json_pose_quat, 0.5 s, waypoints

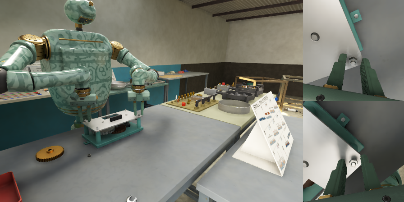R 304 -133 98, 0 -1 -100, -60 -80 0, 25. L 429 106 98, 0 0 -100, 61 80 0, 25. Base. Camera 1049 -484 399, -64 72 -26, 74 67 1
{"right": {"position": [0.304, -0.133, 0.098], "rotation": [0.002, 0.949, -0.314, 0.001], "gripper": 0.025}, "left": {"position": [0.429, 0.106, 0.098], "rotation": [0.002, 0.320, 0.948, 0.000], "gripper": 0.025}, "base": [0.000, 0.000, 0.000]}

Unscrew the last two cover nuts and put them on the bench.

{"right": {"position": [0.304, -0.132, 0.098], "rotation": [0.003, 0.767, -0.642, 0.002], "gripper": 0.000}, "left": {"rotation": [0.002, 0.647, 0.762, 0.000], "gripper": 0.000}}
